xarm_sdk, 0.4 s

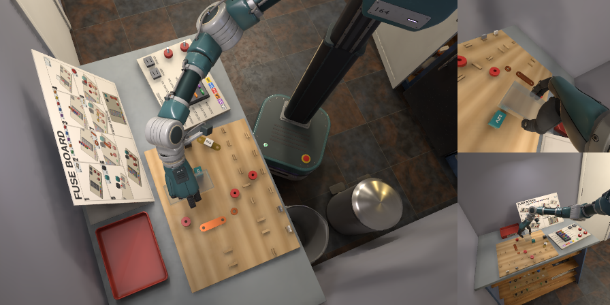R 613 -338 77, 2 1 -100, 75 66 2, 53, tips 16 8 124, 23 76 125, 6 76 125, -10 40 58, -21 40 53. Base. Camera 796 -244 1045, -32 -2 -95, -31 95 8
arm.set_servo_cartesian([612.9, -337.5, 76.8, 178.6, 0.2, 131.6])
arm.set_gripper_position(465)
arm.move_thumb(15.5, 8.1, 124.3)
arm.move_index(23.4, 75.6, 125.2)
arm.move_middle(5.9, 75.8, 125.4)
arm.move_ring(-9.6, 40.4, 58.4)
arm.move_little(-21.2, 39.6, 52.9)
base.move(0.0, 0.0, 0.0)

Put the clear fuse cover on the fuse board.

arm.set_servo_cartesian([526.6, -371.7, 100.0, 178.5, 0.3, 133.3])
arm.set_gripper_position(336)
arm.move_thumb(18.1, 44.9, 116.5)
arm.move_index(21.6, 57.8, 121.3)
arm.move_middle(5.5, 58.3, 120.2)
arm.move_ring(-9.6, 41.6, 56.0)
arm.move_little(-21.0, 40.2, 52.0)
base.move(0.2, 0.0, 0.0)
